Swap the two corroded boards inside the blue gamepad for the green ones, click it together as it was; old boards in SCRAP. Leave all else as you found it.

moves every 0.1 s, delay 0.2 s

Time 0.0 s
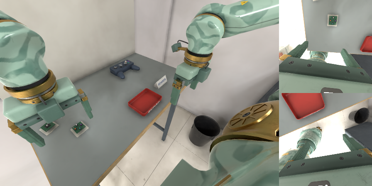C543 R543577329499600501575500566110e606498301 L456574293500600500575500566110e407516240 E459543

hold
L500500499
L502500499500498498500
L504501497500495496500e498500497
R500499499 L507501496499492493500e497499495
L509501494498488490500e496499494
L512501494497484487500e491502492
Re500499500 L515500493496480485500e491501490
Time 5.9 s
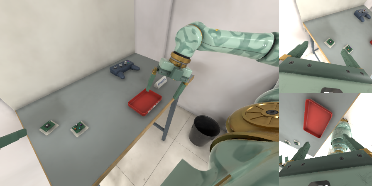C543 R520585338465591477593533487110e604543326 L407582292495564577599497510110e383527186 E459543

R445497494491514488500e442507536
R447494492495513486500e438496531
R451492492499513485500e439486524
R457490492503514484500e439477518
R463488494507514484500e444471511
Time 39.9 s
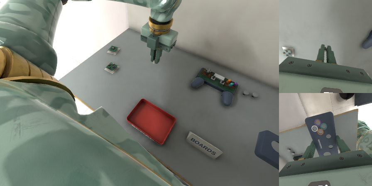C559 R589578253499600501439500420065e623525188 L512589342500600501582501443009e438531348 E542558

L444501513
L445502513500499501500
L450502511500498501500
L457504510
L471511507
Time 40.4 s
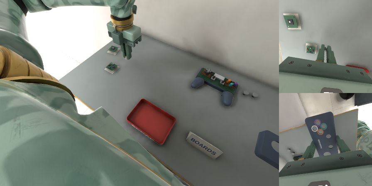C559 R589578253499600501439500420065e624525188 L484589349500600501583501444009e411536336 E542558

L485516504
L495512501
hold
hold
hold
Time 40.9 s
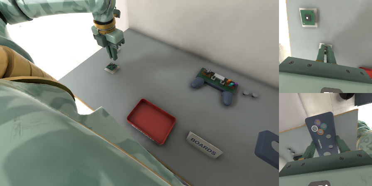C559 R589578253499600501439500420065e623525188 L474594351499600501584501445009e405538331 E542558

L500500500
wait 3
L499500499
L499502497
L499503496
L499503495
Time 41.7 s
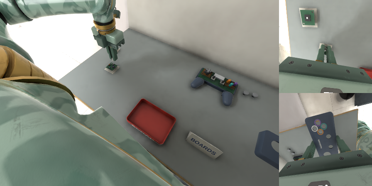C559 R589578253499600501439500420065e623525188 L474595351499600501584501445009e405538331 E542558

L499503496
L499504497
L499505498499500500500
L499505498
L500499500500500500500
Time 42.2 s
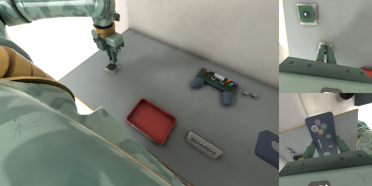C559 R589578253499600501439500420065e623525188 L473597349499600501584501445009e404539330 E542558

L500499499
L500500500
hold
hold
hold
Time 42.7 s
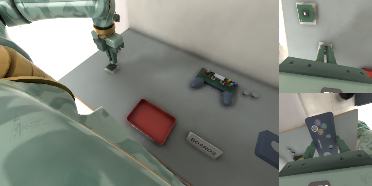C559 R589578253499600501439500420065e623525188 L473597349499600500584501445009e404539330 E542558

hold
L500495499
L500491498
L500492499
hold
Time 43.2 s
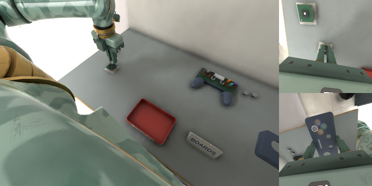C559 R589578253499600501439500420065e623525188 L473596349499600500584501445009e404539330 E542558

hold
hold
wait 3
L499501499
L499503499
L499505499500499501500
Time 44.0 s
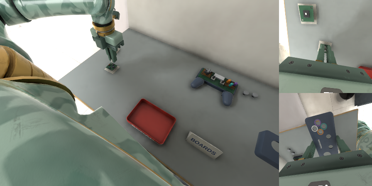C559 R589578253499600501439500420065e623525188 L473595349499600500584501445009e404539330 E542558

L500505500
L500505500
L500506500
L500505499
hold
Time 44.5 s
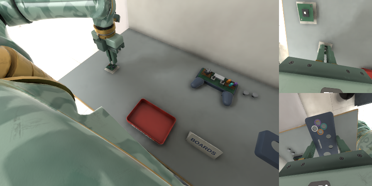C559 R589578253499600501439500420065e623525188 L473598349498600500584502446009e404539331 E542558

L500500500
hold
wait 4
L500500499500500500510
L500500499500500500504
hold
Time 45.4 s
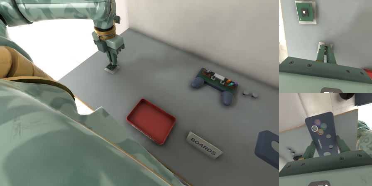C559 R589578253499600501439500420065e623525188 L473598349498600500584502446019e404539331 E542558

L499499500
L500497500
L501487499
L505478498
L519481494
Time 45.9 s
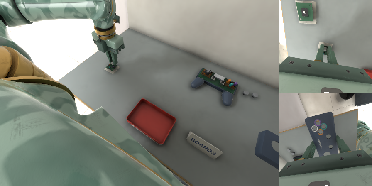C559 R589578253499600501439500420065e623525188 L473596349498600500584502446013e405539331 E542558

L534488490500501500500
L545495487
L549498486
L550499485500501500500
L550499485
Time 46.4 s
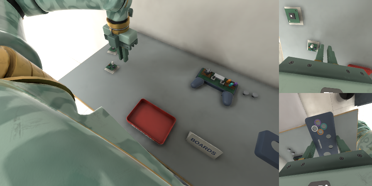C559 R589578253499600501439500420065e623525188 L491590344498600501584502445013e420535342 E542558

L550499485500501499500e551492517
L551499486500501499500e551492513
L551499486e553493509
L551499485500501499500e553495505
L550500486500502500500e553496501
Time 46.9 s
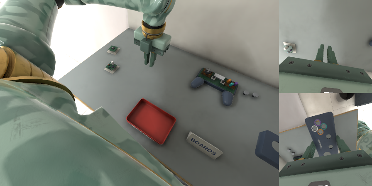C559 R589578253499600501439500420065e623525188 L518590337498600501583502444013e448531350 E542558

L550499486
L550499486500501499500
L550499486
L551499486500501499500
L551499486
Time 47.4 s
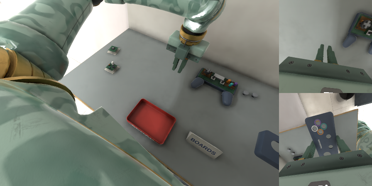C559 R589578253499600501439500420065e623525188 L544590330498600500582502442013e476530348 E542558

L551499486500501499500
L550499486
L550499486501502499500
L550499487
L548499488
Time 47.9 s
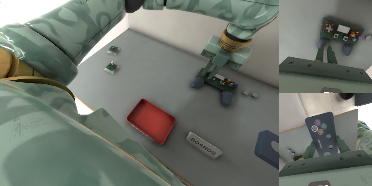C559 R589578253499600501439500420065e623525188 L570590322497600500580502441013e501530336 E542558

L543501489500501499500
L530507492
L517511496
L507508500
L502503501
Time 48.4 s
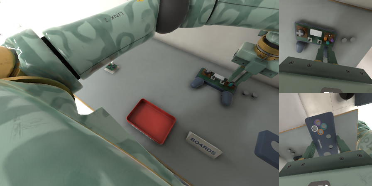C559 R589579253499600501439500420065e623525188 L589592317497600500580502439013e518534321 E542558

hold
hold
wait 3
L499503500501500499500
L499507501
L499509501
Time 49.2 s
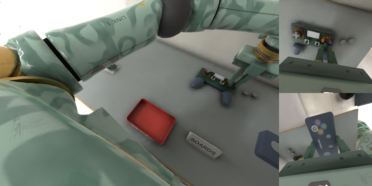C559 R589578253499600501439500420065e623525188 L590593317498600501580502439013e518535321 E542558

L500508500
hold
hold
L499500500
L499500500500500500495
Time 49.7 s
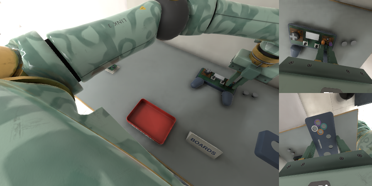C559 R589578253499600501439500420065e623525188 L589597318499600501580502439013e518537321 E542558

hold
hold
hold
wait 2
L499486500
L496475500
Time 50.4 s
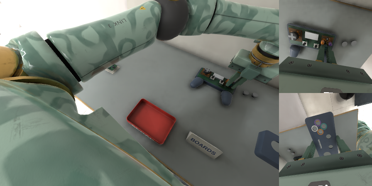C559 R589578253499600501439500420065e623525188 L589597318499600501580502439009e518537321 E542558

L483475503
L468484506
L455492510500499500500
L448498511
L445500511499499501500
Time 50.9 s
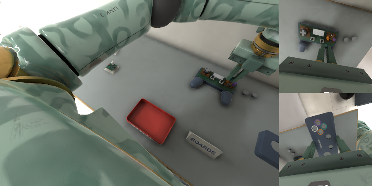C559 R589579253499600501439500420065e623525188 L581588319499600502580502440009e507530332 E542558

L444501511499498501500
L444502511
L445501511
L445501511499499501500
L445501511
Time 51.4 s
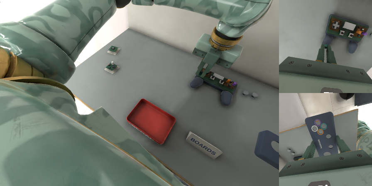C559 R589578253499600501439500420065e623525188 L553588325500600501581501441009e481528346 E542558

L445502511500499501500
L444501511500499501500e444507506
L444501511499498501500e445507501
L445501511
L445501511500499501500
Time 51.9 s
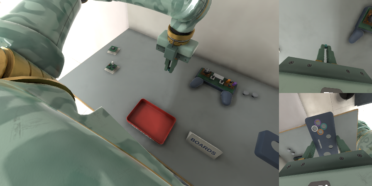C559 R589578253499600501439500420065e623525188 L525589330500600501582501443009e453530350 E542558

L445502511
L445502511500499501500
L445501511
L445501511500499501500
L446501511500499501500
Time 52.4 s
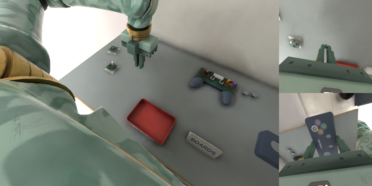C559 R589579253499600501439500420065e623525188 L497590336499600500583501445009e422534343 E542558

L449502510499498501500
L455503509
L468509506
L482514504
L493511502
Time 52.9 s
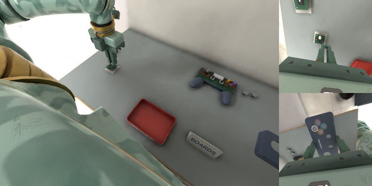C559 R589579253499600501439500420065e624525188 L471591341499600500584500446009e400539327 E542558

hold
hold
hold
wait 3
L500501499
L500503499
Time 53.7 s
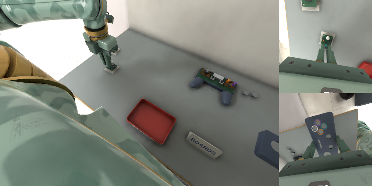C559 R589579253499600501439500420065e623525188 L469594342498600499584501446009e399539326 E542558

L500504499
L500504500501500500500
L500504500
L499505499
L499505499
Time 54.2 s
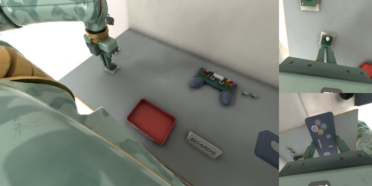C559 R589579253499600501439500420065e623525188 L469596342498600500584502446009e399540326 E542558

L500505500
L500503500
hold
hold
hold
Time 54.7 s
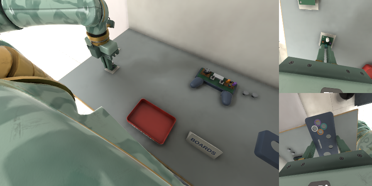C559 R589579253499600501439500420065e623525188 L469598342498600500584502446009e399540326 E542558

L500500500500500500504
hold
hold
hold
L501492499
L504480498
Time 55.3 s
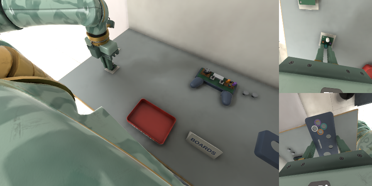C559 R589579253499600501439500420065e623525188 L469598342498600500584502446013e399540326 E542558

L514477496500504500500
L529485494500512500500
L543494492500518500500
L551498490500520500500
L554499489500520500500e555490534
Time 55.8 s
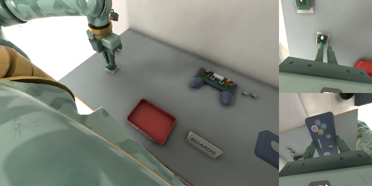C559 R589579253499600501439500420065e624525188 L477591340498600501578502437013e409537334 E542558

L555499489500521500500e558488529
L555498489500521500500
L555498488500521499500
L555499489500520499500
L556500490500520499500
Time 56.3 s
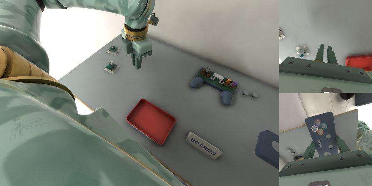C559 R589578253499600501439500420065e623525188 L505590335497600501550502413013e439532348 E542558

L556499489500521499500
L555499489500521499500
L555499489500521499500
L555499490500521499500
L555499490500521499500
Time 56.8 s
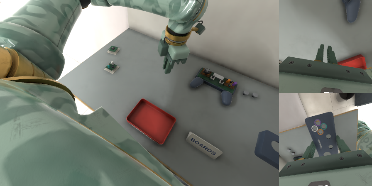C559 R589578253499600501439500420065e623525188 L534590329498600501515501401013e469533350 E542558

L555499490500521499500
L555499489500521499500
L555500490500521499500
L555499490501520499500
L556499490501520498500
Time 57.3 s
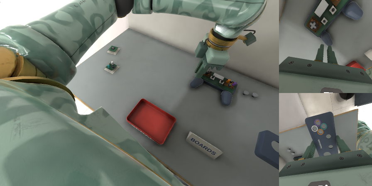C559 R589578253499600501439500420065e623525188 L563590324498600501477500403013e497536340 E542558

L554499491501521498500
L551500492501521499500
L540504493501517499500
L525510495501509499500
L512511500
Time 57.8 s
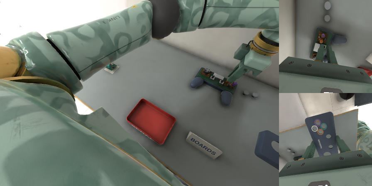C559 R589578253499600501439500420065e623525188 L590590319498600501443500418013e521539317 E542558

L504506502
L501501501500500499500
hold
hold
hold
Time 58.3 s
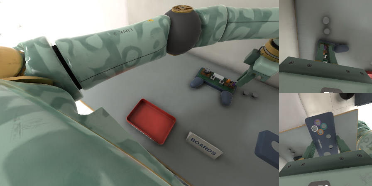C559 R589578253499600501439500420065e623525188 L595593318499600501439500420013e524540313 E542558

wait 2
L499502501
L499505502
L499508502
L499507500
L499505499
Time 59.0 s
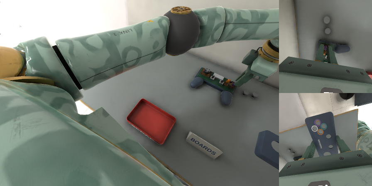C559 R589578253499600501439500420065e623525188 L595595319499600501440500420013e524542313 E542558

hold
hold
L500499500500500500495
hold
hold
hold
